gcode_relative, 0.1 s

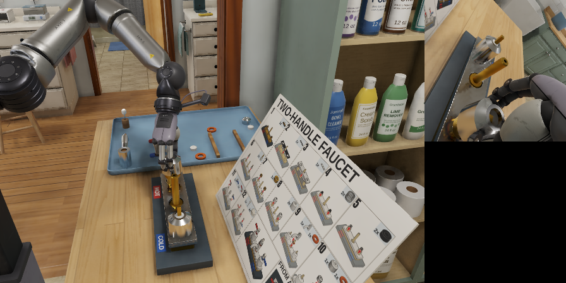R -28 -480 989, -1 -1 -100, -93 35 0, 41, tips 13 11 104, 20 65 105, 5 65 105, -9 35 47. Base. Camera -715 -450 1438, 85 -16 -50, -19 -98 -1

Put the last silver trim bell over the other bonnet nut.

G91 G1 X0.0 Y0.0 Z-7.6 A0.0 B0.0 C0.0 S26.8
